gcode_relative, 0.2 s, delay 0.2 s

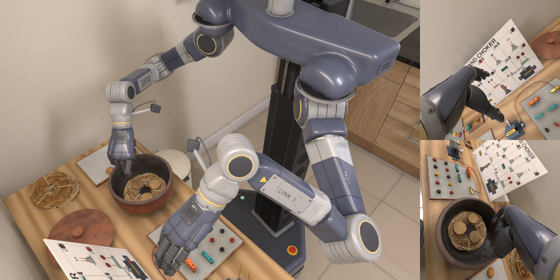R 453 -140 915, 0 0 -100, 58 82 0, 30, tips 16 16 107, 16 77 107, 7 43 74, -10 41 64, -22 40 58. L 492 251 1075, 0 0 -100, -100 0 0, 96, tips 15 12 123, 21 -106 124, 4 -106 125, -13 -107 122, -28 -104 102. Base. Camera 635 554 1713, -40 -58 -71, -81 58 -1

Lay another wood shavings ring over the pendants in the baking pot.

T1 G91 G1 X0.0 Y0.0 Z0.0 A0.0 B0.0 C0.0 S40.1
T1 M100 (thumb) 2.7 -9.5 11.6
T1 M100 (index) 0.8 12.2 14.0
T1 M100 (middle) -1.0 1.6 21.5
